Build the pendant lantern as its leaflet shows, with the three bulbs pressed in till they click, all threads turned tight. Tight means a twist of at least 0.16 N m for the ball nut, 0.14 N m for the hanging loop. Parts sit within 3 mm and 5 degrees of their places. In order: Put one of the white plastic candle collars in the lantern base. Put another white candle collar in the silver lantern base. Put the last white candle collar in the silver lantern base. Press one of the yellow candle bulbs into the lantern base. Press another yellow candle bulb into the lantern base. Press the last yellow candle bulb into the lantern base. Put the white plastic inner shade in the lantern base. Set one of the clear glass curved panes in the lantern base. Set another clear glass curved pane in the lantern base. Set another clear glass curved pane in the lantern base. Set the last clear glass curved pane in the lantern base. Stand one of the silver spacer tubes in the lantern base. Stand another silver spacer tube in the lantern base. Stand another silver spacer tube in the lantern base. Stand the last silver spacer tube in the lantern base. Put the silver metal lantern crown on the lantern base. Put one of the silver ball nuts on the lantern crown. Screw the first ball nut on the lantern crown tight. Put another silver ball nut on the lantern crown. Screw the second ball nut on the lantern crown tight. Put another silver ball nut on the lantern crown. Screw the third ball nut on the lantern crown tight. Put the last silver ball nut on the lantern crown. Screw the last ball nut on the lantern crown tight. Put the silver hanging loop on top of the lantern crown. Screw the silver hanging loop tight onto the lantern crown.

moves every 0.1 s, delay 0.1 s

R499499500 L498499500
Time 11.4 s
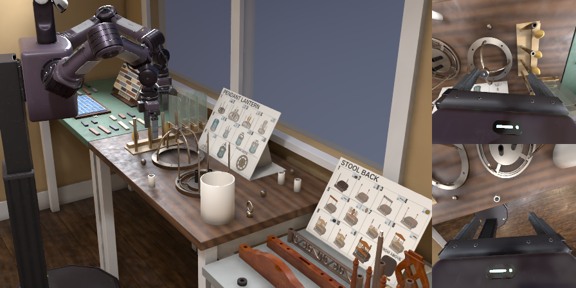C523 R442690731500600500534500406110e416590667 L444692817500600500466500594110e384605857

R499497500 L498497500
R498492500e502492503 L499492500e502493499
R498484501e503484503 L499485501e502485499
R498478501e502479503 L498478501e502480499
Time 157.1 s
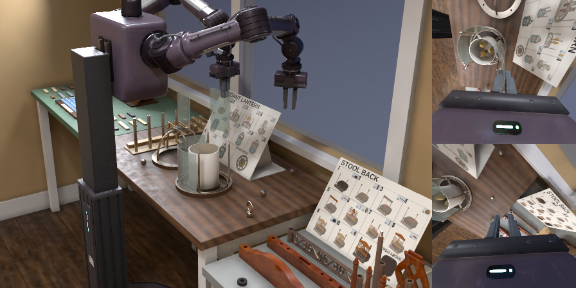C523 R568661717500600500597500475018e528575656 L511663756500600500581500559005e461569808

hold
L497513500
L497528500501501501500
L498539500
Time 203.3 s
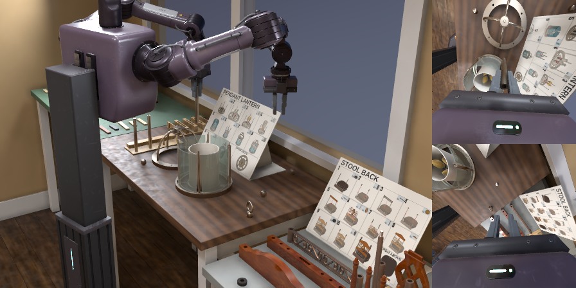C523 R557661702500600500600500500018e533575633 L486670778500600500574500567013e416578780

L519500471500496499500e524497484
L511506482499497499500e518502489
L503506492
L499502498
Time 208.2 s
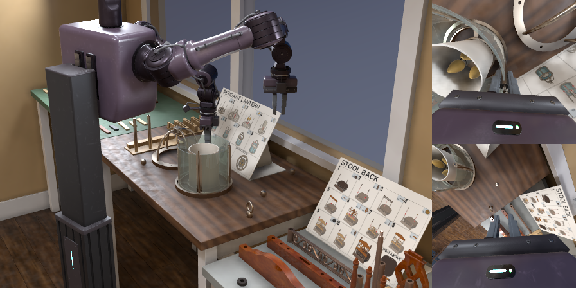C523 R557661702500600500600500500018e533575633 L494717767500600500517500599013e431607774

hold
hold
hold
hold
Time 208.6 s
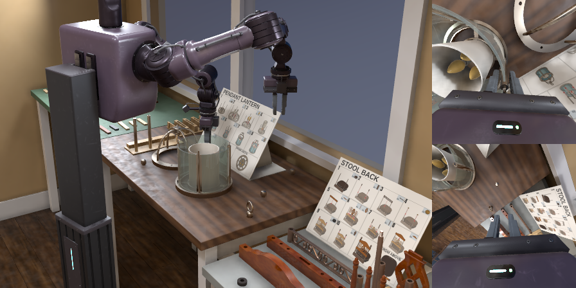C523 R557661702500600500600500500018e533575633 L494718767500600500516500599024e431608774

hold
L499496499
L499483499
L498468500
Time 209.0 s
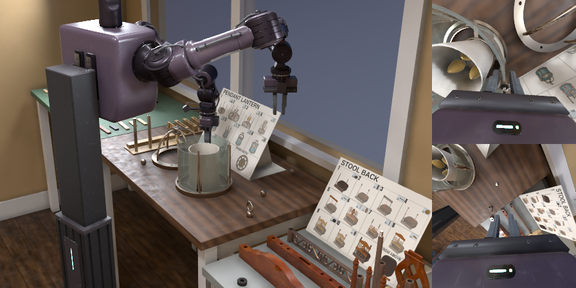C523 R557661702500600500600500500018e533575633 L494716766500600500516500599024e431607774

L497460502
L493460504500501500508e491474506
L484471513500502500500
L475485523500503500500
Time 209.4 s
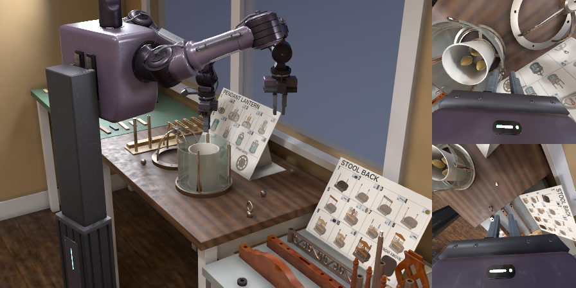C523 R557661702500600500600500500018e533575633 L492700768500600501517499599024e427597777

L467495530499505500500
L463499535500505500500
L461501536500505500500e472495513
L461501535500505500500e472494511
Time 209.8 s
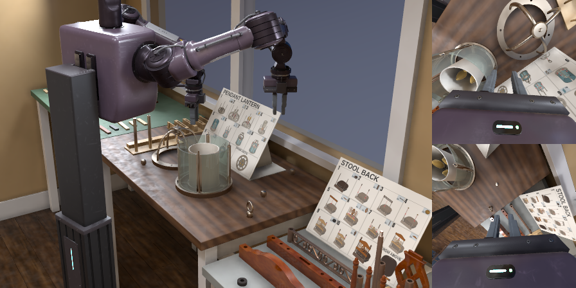C523 R557661702500600500600500500018e533575633 L478698782500600500524500597032e414593785

L462501535500505500500
L462501535500505500500e468505510
L462501535500505500500e470507508
L462502535500505500500e471505506
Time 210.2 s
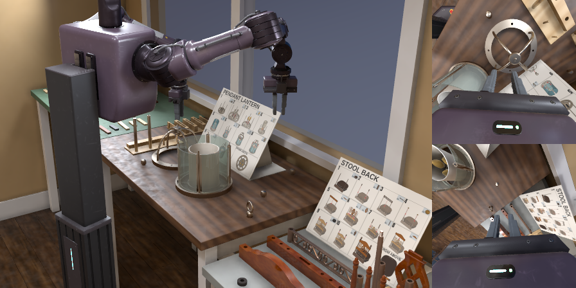C523 R557661702500600500600500500018e533575633 L462699798500600500531500595032e398592790

L462501536500505500500e474506504
L461501536500505501500e475507503
L462501535501505500500e477509502
L463501535501505500500e479508501
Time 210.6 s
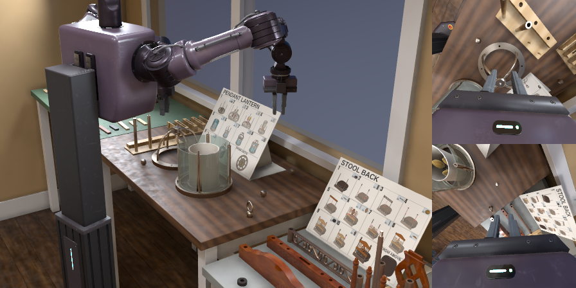C523 R557661702500600500600500500018e533575633 L445699815500600500539500592032e384594792

L463503534500505500500e484507500
L465503532500504500500e486510500
L474507524500503500500
L483511514
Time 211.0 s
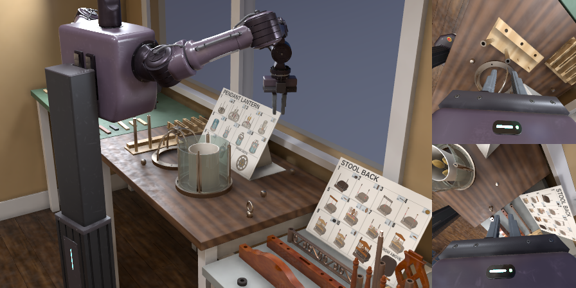C523 R556661702500600500600500500018e533575633 L429702831500600499546500589032e374599792

L493507506501501500500
hold
L500499498
hold
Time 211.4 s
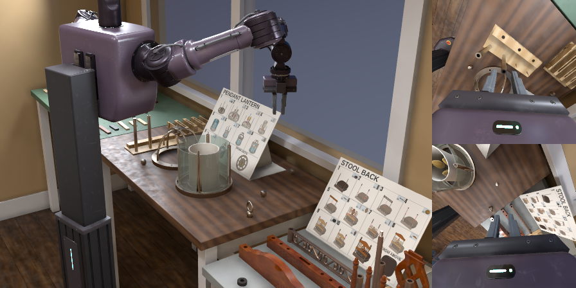C523 R557661702500600500600500500018e533575633 L427704833500600500547500589032e373600793

hold
hold
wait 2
L501499498
hold
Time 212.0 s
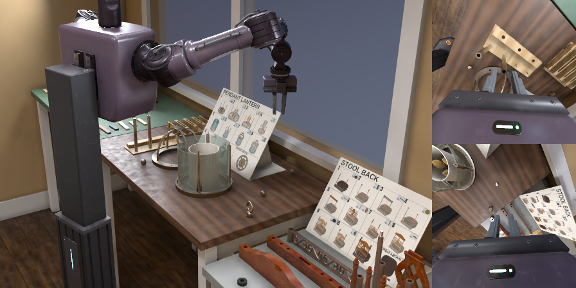C523 R556661702500600500600500500018e533575633 L427704833500600500546500589032e374600792

L500499498
hold
hold
L499509499
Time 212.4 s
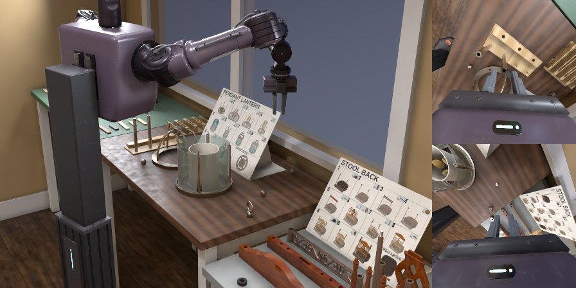C523 R556661702500600500600500500018e533575633 L428704832500600500546500589032e374600793

L500520498500500501500
L500525498
L500524499
L499522499
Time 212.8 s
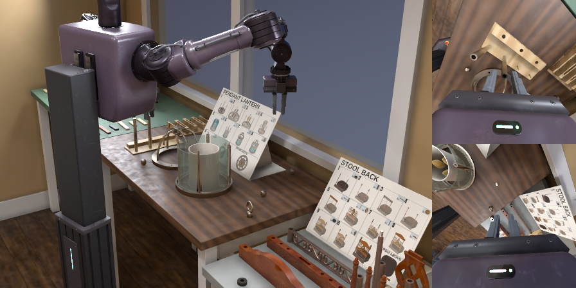C523 R557661702500600500600500500018e533575633 L428713832499600500546500589032e377603793

L499519499
L498511499
hold
hold
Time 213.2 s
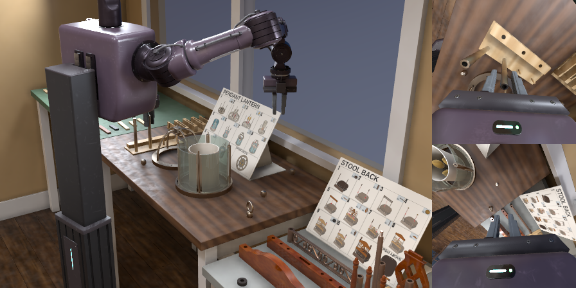C523 R556661702500600500600500500018e533575633 L428720832499600500546500589032e379608793

L500498498500500500468
hold
L500499499
hold
hold
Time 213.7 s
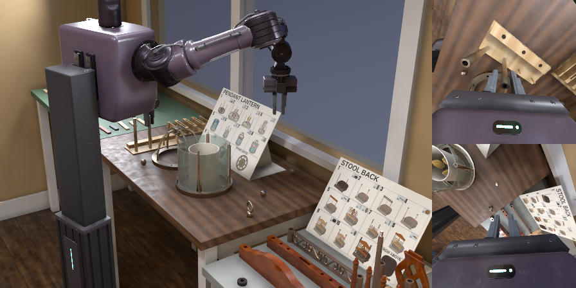C523 R557661702500600500600500500018e533575633 L428720832499600500546500589014e380608793

hold
hold
hold
L499483499
L500467497
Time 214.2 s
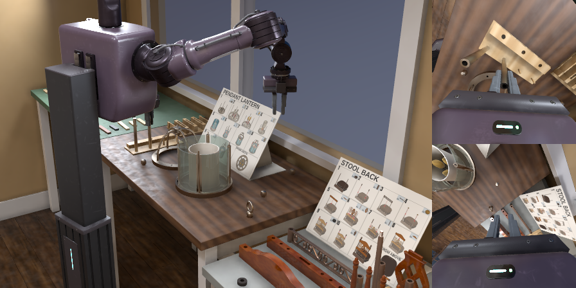C523 R557661702500600500600500500018e533575633 L428719832499600500546500589013e380608793

L503459491500501500500
L507459482e493479499
L513463472500502500500
L517469463499503500500
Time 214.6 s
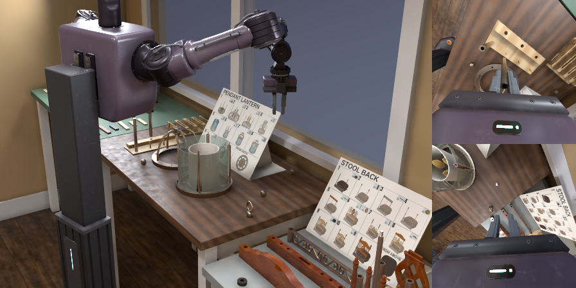C523 R556661702500600500600500500018e533575633 L430702827500600501548500588013e374599793

L520472460499503500500
L520473460500503500500
L520474459500503500500
L520474459499503501500e514488500
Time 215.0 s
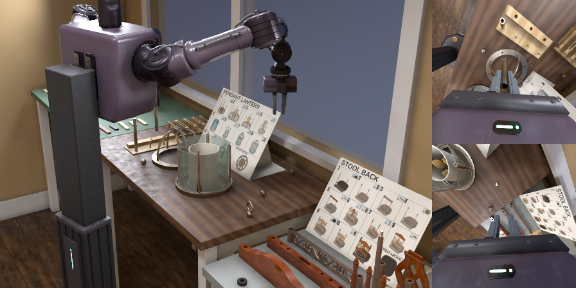C523 R557661702500600500600500500018e533575633 L439689810500600501552499586013e372594792

L521477458499503500500e520482499
L521481456500503500500e522481498
L522484454500503500500e525485498
L522486454500503500500e529483496
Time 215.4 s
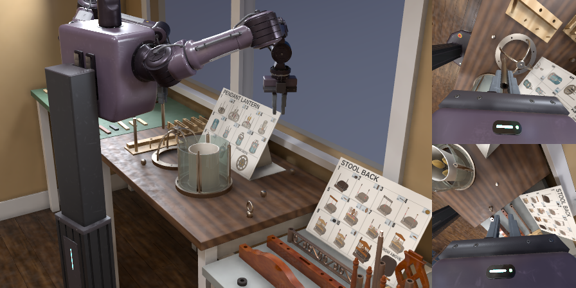C523 R557661702500600500600500500018e533575633 L449680791499600501556500583013e378587791

L522487455499503500500e531483494
L522487455499504500500e532489494
L522487454500504500500e534492493
L522487454500503500500e537483487
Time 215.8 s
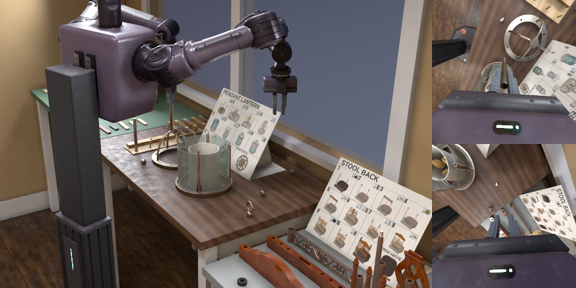C523 R557661702500600500600500500018e533575633 L459674770499600500560500580013e390581789

L521488455500503500500e536482484
L521489455500503500500e535490485
L522492454499503500500e537496484
L522495454499504500500
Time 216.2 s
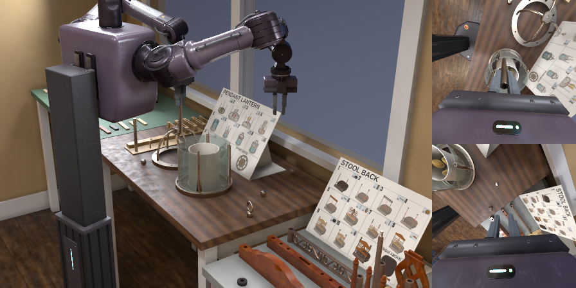C523 R557661702500600500600500500018e533575633 L471669747499600501564500577013e411574781

L522497454500504499500
L522497454500503499500
L522498455500503500500
L520500457500503500500e533501472
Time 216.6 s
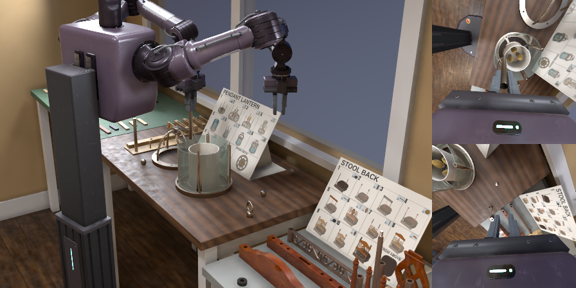C523 R557661702500600500600500500018e533575633 L480668729499600501568500574013e423574773

L515505468499503499500e524503478
L508509480
L502506492
L499502499
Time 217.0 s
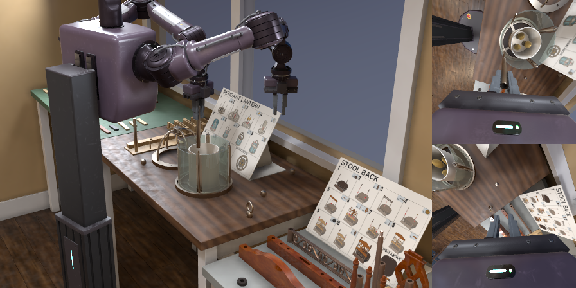C523 R557661702500600500600500500018e533575633 L487671716499600500570500571013e435576763

hold
hold
hold
hold
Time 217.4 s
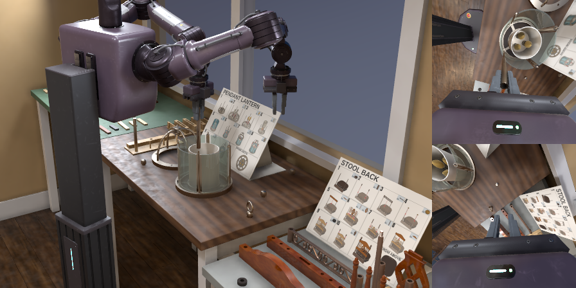C523 R557661702500600500600500500018e533575633 L486671717499600500570500571013e435576763

hold
L498499500
hold
hold
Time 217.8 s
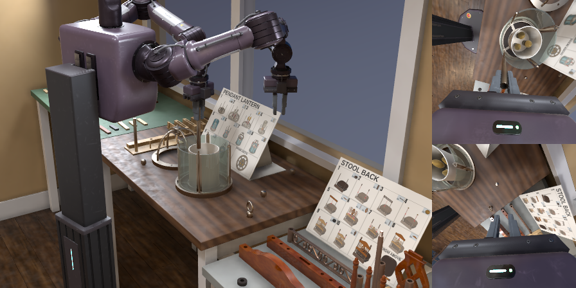C523 R557661702500600500600500500018e533575633 L487671717499600500570500571013e435576763

L497499500
L497499501
hold
hold
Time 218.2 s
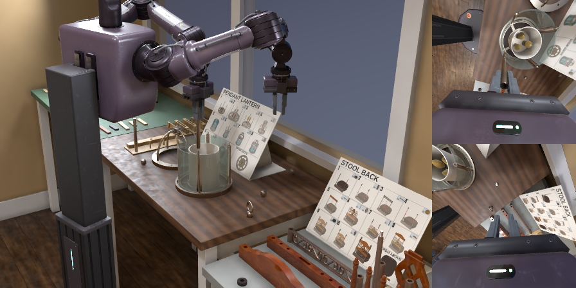C523 R557661702500600500600500500018e533575633 L486671717499600500570500571013e435576763

hold
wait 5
L497505499
L497511499501499500500
L498510500501495500500
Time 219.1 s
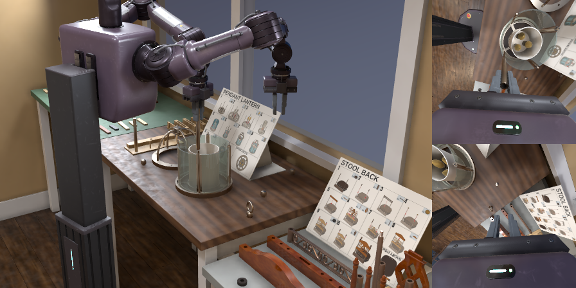C523 R557661702500600500600500500018e533575633 L486673717499600500570500572013e435577764

L499506500500488499500
L499508500500476499500
L498511500500466500500e503505499
L498512501500466500500e502502498
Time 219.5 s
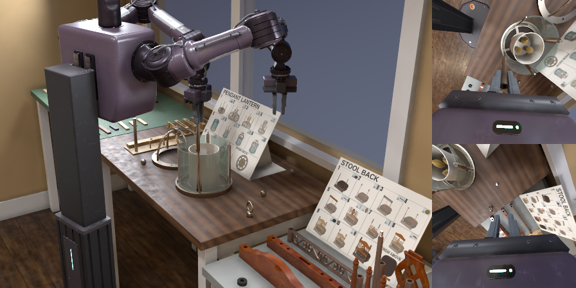C523 R556661702500600500600500500018e533575633 L486675717500600501542499591013e436579764

L497511501500473501500e502508501
L498503501500484501500e502506501
hold
hold
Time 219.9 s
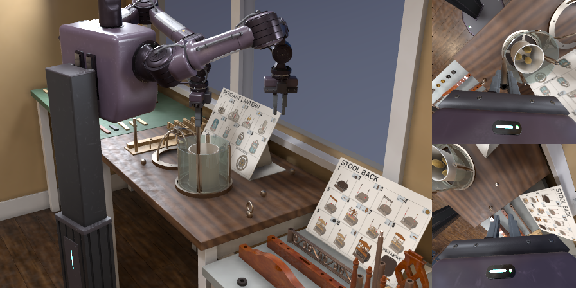C523 R557661702500600500600500500018e533575633 L486677717499600500517500599013e436581764

hold
L497502500500513501500
L497500500500525501500
L496498500500527500500
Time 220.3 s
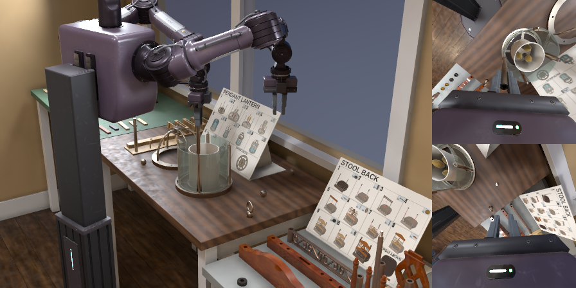C523 R557661702500600500600500500018e533575633 L486677717499600500529500596013e436580764

L496497500500521500500
L497498500500502501500e501497497
L497501500500484501500e503503498
L497503500500476501500
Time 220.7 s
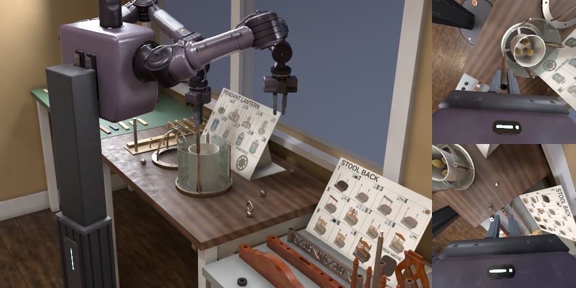C523 R557661702500600500600500500018e533575633 L486677717500600500539500592013e436579764

L497504500500476501500
L497504500500485501500
hold
L497504501500499501500
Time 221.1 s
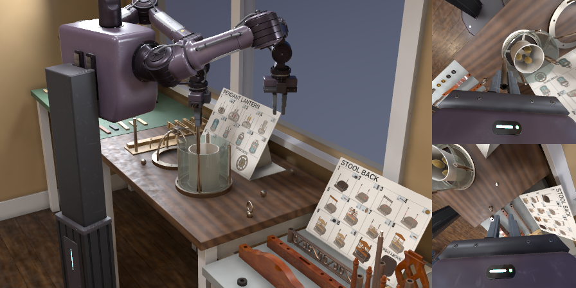C523 R557661702500600500600500500018e533575633 L486677717500600500517500599013e436581764

hold
L497503500500502501500
L497501500500512501500
L498500500500524501500
L498498500500526501500
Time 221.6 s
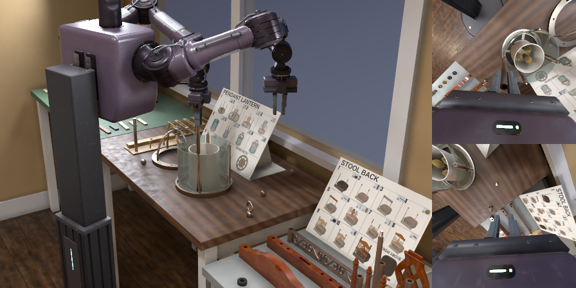C523 R557661702500600500600500500018e533575633 L486677717500600500524500597013e436580764

L499497500500521501500e501491494
L499498499500503500500
L498501499501484500500
L498503500501475500500
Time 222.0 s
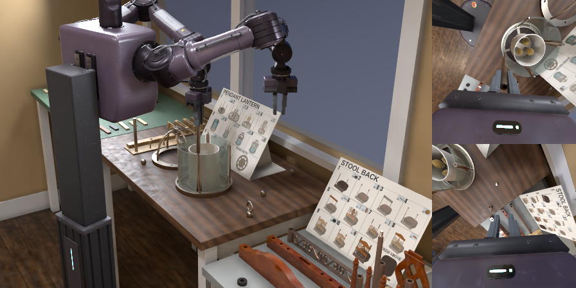C523 R557661702500600500600500500018e533575633 L486677717499600500547500588013e436578763

L498504500500476500500
L498504501499485500500
hold
hold
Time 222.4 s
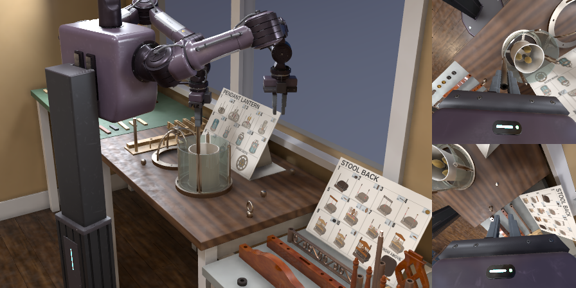C523 R557661702500600500600500500018e533575633 L486677717499600500518500598013e436581764

hold
L498502500500512500500
L497500500500525500500e500491495
L497498501500527500500
